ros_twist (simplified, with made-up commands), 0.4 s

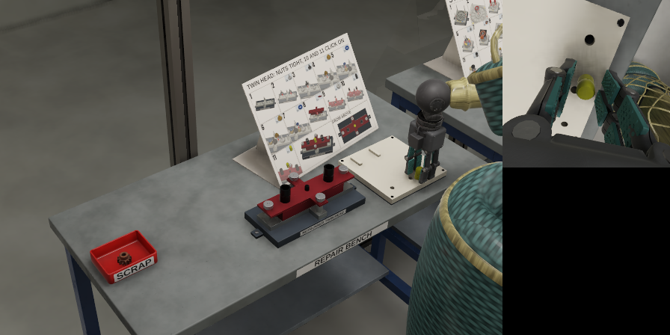R 495 -401 45, 0 0 -100, -99 11 0, 38. Base. Camera -318 967 1211, 59 -54 -60, -68 -73 0

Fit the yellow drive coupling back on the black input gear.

twist: {linear: {x: -0.001, y: 0.002, z: -0.002}, angular: {x: 0.00, y: 0.00, z: 0.00}}
gripper: {position: 0.000}
cmd_vel: {linear: {x: 0.000, y: 0.000}, angular: {z: 0.000}}
